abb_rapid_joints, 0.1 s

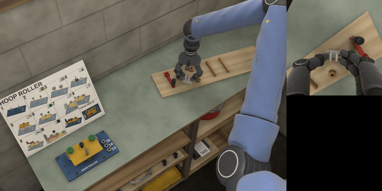R joints 34 128 -84 103 -43 20 97, 136 -950 51, 0 0 -100, 94 -35 0, 32, tips 0 -28 177, 15 27 178, -15 27 178. Torso joints 561. Base. Camera 376 228 1407, 0 -62 -79, -100 2 -2
MoveAbsJ [34.3,127.6,-83.5,103.1,-42.6,20.5,97.2], vmax, fine, tool0;
g_MoveTo 32.4;
Set_thumb [0.0,-28.2,176.7];
Set_index [15.2,26.6,178.1];
Set_middle [-15.2,26.8,178.2];
Set_torso [561.0];
Set_base [0.0,0.0,0.0];

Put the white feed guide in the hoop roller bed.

g_MoveTo 26.7;
Set_thumb [0.0,-24.2,176.7];
Set_index [15.2,22.6,178.1];
Set_middle [-15.2,21.8,178.2];
Set_base [-0.1,0.0,0.0];
